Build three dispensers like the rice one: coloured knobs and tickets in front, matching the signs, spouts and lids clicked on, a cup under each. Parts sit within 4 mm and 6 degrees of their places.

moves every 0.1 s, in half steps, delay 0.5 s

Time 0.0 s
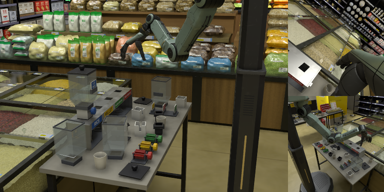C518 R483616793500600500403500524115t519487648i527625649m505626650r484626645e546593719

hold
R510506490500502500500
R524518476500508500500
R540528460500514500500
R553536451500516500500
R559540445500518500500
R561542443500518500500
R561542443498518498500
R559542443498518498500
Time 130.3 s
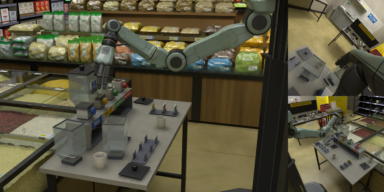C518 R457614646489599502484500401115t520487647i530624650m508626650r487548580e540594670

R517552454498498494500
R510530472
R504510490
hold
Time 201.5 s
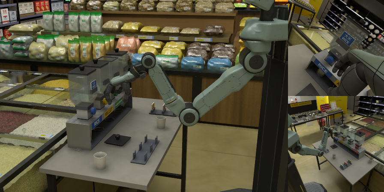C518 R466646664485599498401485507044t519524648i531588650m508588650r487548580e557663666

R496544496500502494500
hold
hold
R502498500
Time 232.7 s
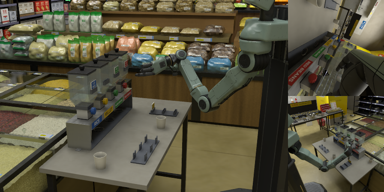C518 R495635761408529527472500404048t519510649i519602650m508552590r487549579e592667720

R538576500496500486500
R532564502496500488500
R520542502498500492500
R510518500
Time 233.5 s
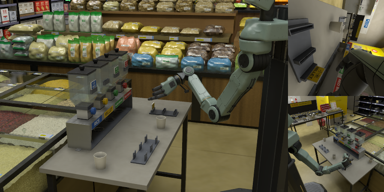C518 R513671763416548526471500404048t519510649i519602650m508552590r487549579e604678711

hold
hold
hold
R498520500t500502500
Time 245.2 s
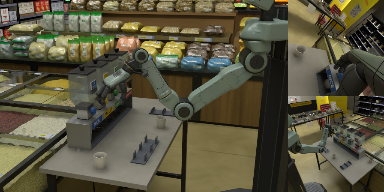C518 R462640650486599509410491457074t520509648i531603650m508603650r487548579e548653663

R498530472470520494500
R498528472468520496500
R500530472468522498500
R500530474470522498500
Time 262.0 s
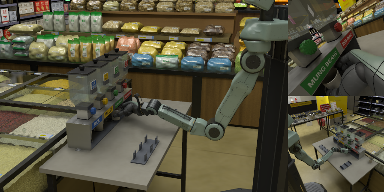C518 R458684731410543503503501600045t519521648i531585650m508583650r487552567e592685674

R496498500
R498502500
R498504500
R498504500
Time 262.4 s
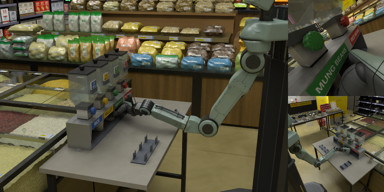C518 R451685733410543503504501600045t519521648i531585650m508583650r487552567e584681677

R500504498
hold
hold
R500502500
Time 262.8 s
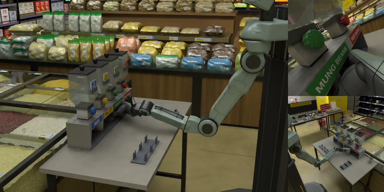C518 R450686733410543503504501600045t519521648i531585650m508583650r487552567e584681677

Rt502511499i499495499m499494498
Rt500504500i500498500m500498500
Rt499500500i500501500m500501500
Rt499500500
Rt500499500i500501500m500501500
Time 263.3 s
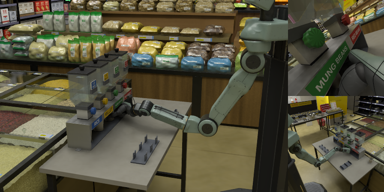C518 R450686733410544503503501600044t519521648i531585650m509584650r487552567e584681677

Ri500501500m500501500
Rt500497500i500503500m500503500
Rt500494500i500508500m500508500r500498503
Rt500492500i500511500m500513500r500497507
Rt500491500i500512500m500513500r500497508
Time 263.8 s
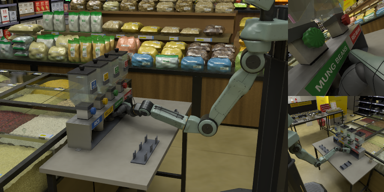C518 R450687733410544503503501600048t520519649i531586650m509585650r487552567e584681677

Rm500509500r500499507
Rt500497500r500500505
Rt500501500
Rt500502500r500500502
R504500500
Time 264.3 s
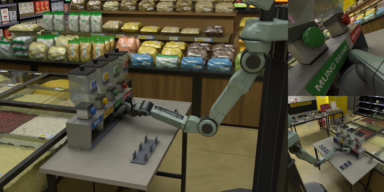C518 R450687733410544503503501600062t520513649i531594650m509594650r487550571e583681677

R528498498
R556496497
R580496497
R594494501
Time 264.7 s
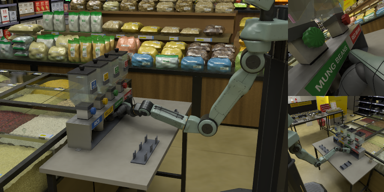C518 R450687733410544503503501600075t519508649i531602650m509602650r487549578e583681677

R596488515502508500500
R588480533502514500500
R573474555500516500500
R563472571500516502500
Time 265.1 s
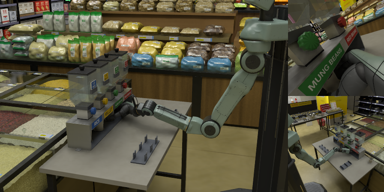C518 R456686733410544503503501600074t520509649i531602650m509602650r487549579e589684676

R555474583500516502500
R549478587500518500500
R543482589502518500500
R537486590502518502500
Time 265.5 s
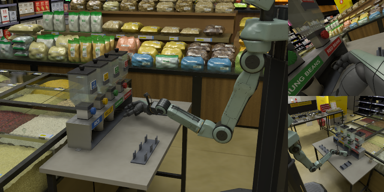C518 R477683736411544508509500600074t520509649i531602650m509602650r487549579e604689673

R531490594502518502500
R525492596500518502500
R517494596500518500500
R505494598502518500500
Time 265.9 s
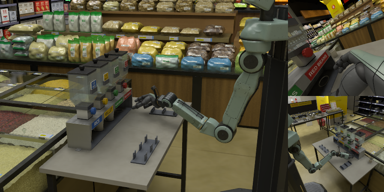C518 R489678754412543518521501598074t520509649i531602650m509602650r487549579e606689676

R485494596502516500500
R469496594500516500500
R453496585500516500500
R443496575502516502500
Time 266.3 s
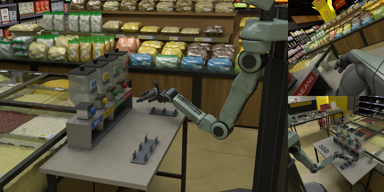C518 R496675775414542530533500594074t520509649i531602650m509602650r487549579e602687683

R443498559502514500500
R449498545500510500500
R470498524500506500500
R488498506
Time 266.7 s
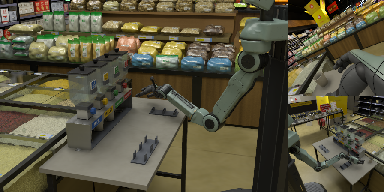C518 R494674797418542540544500590074t520509649i531602650m509602650r487549579e592681694

hold
hold
R500502498
hold
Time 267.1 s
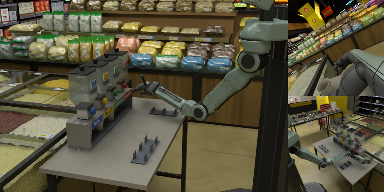C518 R482674812422541548552500585074t520509649i531602650m509602650r487549579e579669704

hold
R500500498
hold
hold
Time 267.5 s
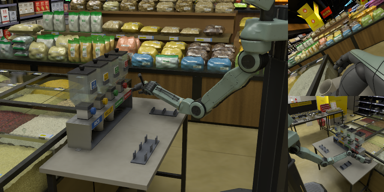C518 R481674812423541549553499585074t520509649i531602650m509602650r487549579e577668705

R500500500
hold
R490510506498500502500t500503500i500498500m500496500
R472530518496500504500t500505500i500496500m500495500
R460544526i500496500m500494500
R460542526498500502500t500504500i500496500m500494500
R464536522t500504500i500495500m500494500
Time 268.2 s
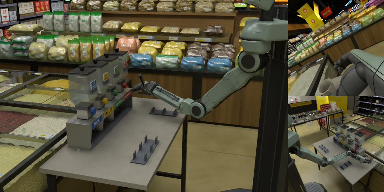C518 R481674812423541549553499585074t520509649i531602650m509602650r487549579e577668705

R472528518t500504500i500495500m500494499
R480522512498500500500t500504500i500495500m500494499
R488512506t500504500i500495500m500494500
Rt500504500i500494500m500495500
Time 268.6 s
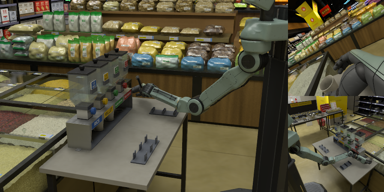C518 R476680816422540548553502585066t520513649i531599650m509598650r487549579e573663708

Rt500504500i500494500m500495500
Rt499500500i500494500m500499500
Ri500494500
Rt500504499i500498499m500498499
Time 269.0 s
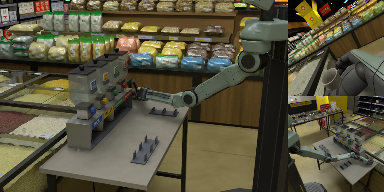C518 R469687820422540548553503585054t520518649i531593650m509590650r487549579e566653713

Rt501511499i499497499m499495499r500500498
Rt502516498i499495499m499493498r500500496
Ri499494499
R500494500t501515498i499492499m500493498r500500497
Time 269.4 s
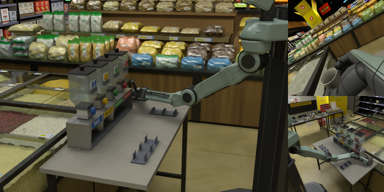C518 R469687820422540547553503585047t520519649i531586650m509586650r487549579e565652714

R504474498t501514498r500500497
R508456492r500500497
R522462480r500501497
R536478468r500501497
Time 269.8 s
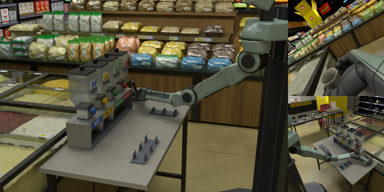C518 R469687820422540547553503585045t520521649i531585650m508585650r487549577e565652714

R542488462502498500500
R551492455r500501497
R559498445
R563500433
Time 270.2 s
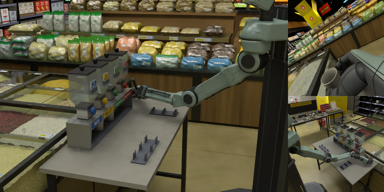C518 R470682819422540547553503585045t520521649i530585650m508584650r487549573e567655712

R563500427502500500500r500501499
R555500421
R539496412
R517496404502500498500
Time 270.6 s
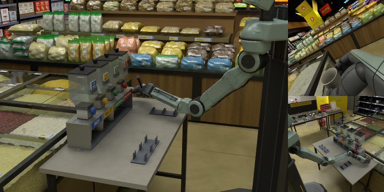C518 R479678811422541547552503585045t520521649i530585650m508584650r487550570e577668705

R497502402502502498500
R481510406
R471516408
R469520418502500500500
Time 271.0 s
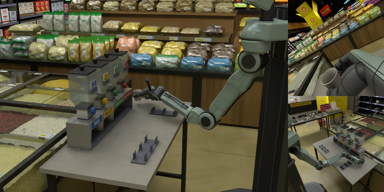C518 R492678795422540547552502585045t520521649i530585650m508584650r487551568e590680692

R471518434
R479514456500500498500
R490508480
R498502496500500500500
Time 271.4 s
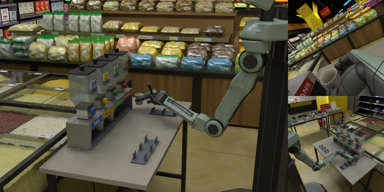C518 R493678774422541548553501585045t520521649i530585650m508584650r487551568e595685682

hold
hold
hold
hold
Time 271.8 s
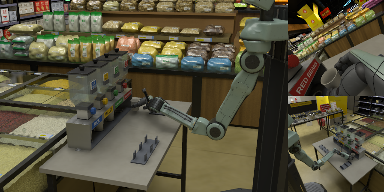C518 R487682760423541549554500584045t520521649i530585650m508584650r487551568e594686676

R500498502
hold
R500498500t500514498
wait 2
R470502510498500500500
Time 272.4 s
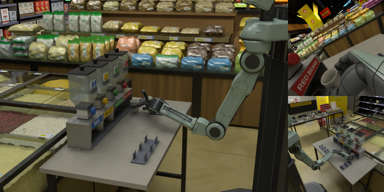C518 R487682759423541549554500584045t520521649i530585650m508584650r487551568e594686676

R438506521496500502500
R418506529
R418508529498500500500
R430504521
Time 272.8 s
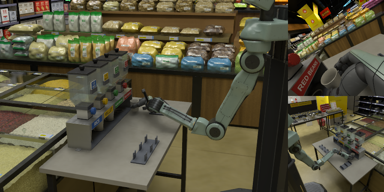C518 R487682759423541549554500584045t519521649i530585650m508584650r487551568e594686676

R448502515
R462502512
R474502508
R486502504
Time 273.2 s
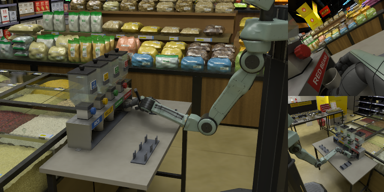C518 R473683764423541548554502584045t519521649i530585650m508584650r487551568e584681680

R490500502
R494502502
R496504502
R498504502
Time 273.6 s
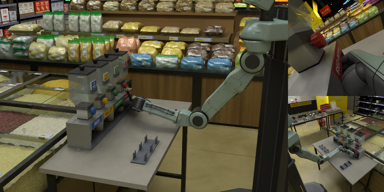C518 R463684767422541548553502584044t518521649i530585650m508584650r487551568e573673684

R500504500
R500504500
hold
hold
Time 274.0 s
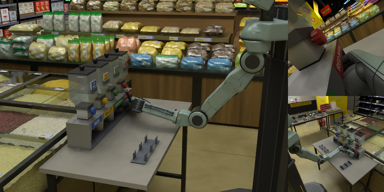C518 R462685768422540548553502585044t518521649i530585650m508584650r487551568e572673684

Rt501507499i500496499m500497499
Rt499500500i500499500m500500501
Rt500499500i500501500m500501500
hold
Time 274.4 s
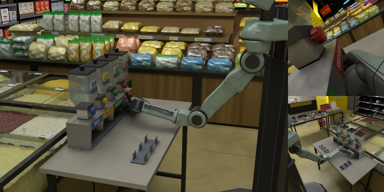C518 R462686768422541548553502585045t519521649i530585650m508584650r487551568e572672684

R498500500498500500500t500499500i500501500m500501500
Ri500501500m500502500
R500498500t500495500i500505500m500505500r500500501
Rt500492500i500510500m500510500r500498505
Rt500489499i500512499m500512499r500499506
Rt500489499i500509499m500509499r500499507
Rm500505500r500499506
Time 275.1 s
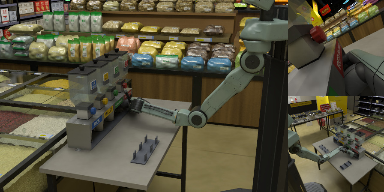C518 R461687768422541548553503585048t520519649i531587651m508586650r487551568e572672684

Rr500498505
R512498492r500499503
R534498478t500501500
R556498465t500503500
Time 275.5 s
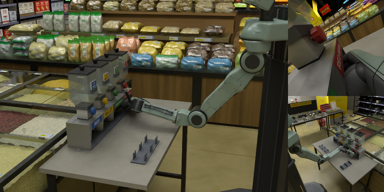C518 R461686768422541548553503585066t519511649i531596650m508596650r487550572e572672684

R575498453t500505501
R575488449502496502500t500506501
R565472447506490506500
R555456443508486510500t500503500
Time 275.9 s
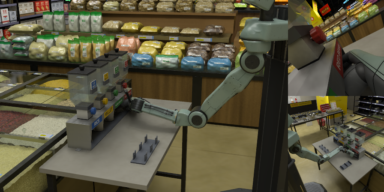C518 R462686767422541548553503585078t519504648i531601650m508601650r487548579e573673684

R545442441510482514500
R539436442512480514500
R541436442510480514500
R541444444508480514500
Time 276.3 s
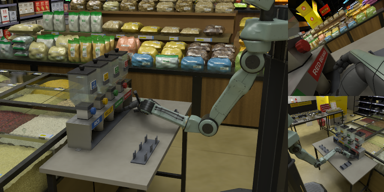C518 R477685758421541547552503585073t519509649i531601650m508601650r487548579e587683677

R535454454506484514500
R522470470504490510500
R508488488
R500498498
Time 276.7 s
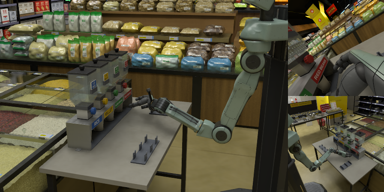C518 R487673745413531538541501591070t519512649i531601650m508601650r487548579e603689671

R500500500
hold
hold
hold
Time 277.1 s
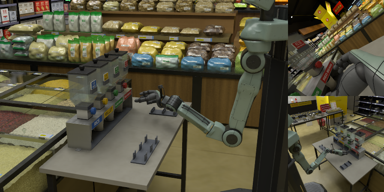C518 R494662734407521529530500595070t519512649i531601650m508601650r487548579e614692668

hold
hold
hold
hold
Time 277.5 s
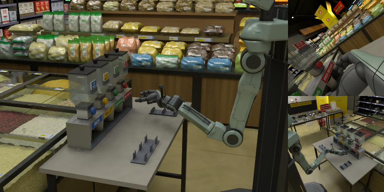C518 R495662734407521529530500596070t519512649i531601650m508601650r487548579e614692668

hold
hold
hold
hold
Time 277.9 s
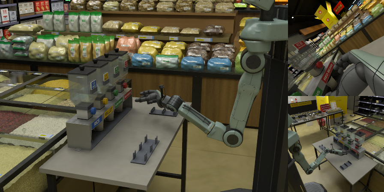C518 R495662734407521529530500596070t519512649i531601650m508601650r487548579e614692668

hold
hold
hold
hold
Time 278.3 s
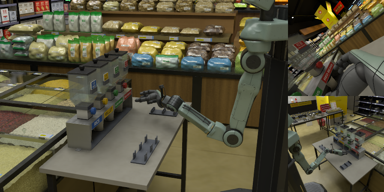C518 R495662734407521529530500596070t519512649i531601650m508601650r487548579e614692668

done
